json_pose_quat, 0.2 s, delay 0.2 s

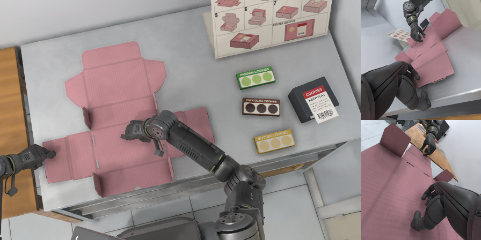R 460 -29 11, 0 0 -100, 35 94 0, 19, tips 14 17 90, 14 61 92, 5 37 62, -8 34 56, -18 33 50. L 462 277 3, 8 -19 -98, -33 92 -21, 19, tips 14 -18 90, 14 -61 91, 5 -37 62, -8 -34 56, -18 -33 50. Base. Camera 83 -88 1402, 28 -7 -96, -23 -97 0
{"right": {"position": [0.460, -0.029, 0.011], "rotation": [0.001, 0.176, 0.984, 0.001], "gripper": 0.019, "thumb": [0.014, 0.017, 0.090], "index": [0.014, 0.061, 0.092], "middle": [0.005, 0.037, 0.062], "ring": [-0.008, 0.034, 0.056], "little": [-0.018, 0.033, 0.050]}, "left": {"position": [0.462, 0.277, 0.003], "rotation": [0.022, -0.170, 0.980, -0.103], "gripper": 0.019, "thumb": [0.014, -0.018, 0.090], "index": [0.014, -0.061, 0.091], "middle": [0.005, -0.037, 0.062], "ring": [-0.008, -0.034, 0.056], "little": [-0.018, -0.033, 0.050]}, "base": [0.000, 0.000, 0.000]}

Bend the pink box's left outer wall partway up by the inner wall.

{"right": {"position": [0.459, -0.029, -0.005], "rotation": [0.000, 0.176, 0.984, -0.001], "middle": [0.005, 0.037, 0.063], "ring": [-0.009, 0.034, 0.056]}, "left": {"thumb": [0.014, -0.018, 0.091], "middle": [0.005, -0.037, 0.063], "little": [-0.017, -0.033, 0.050]}}
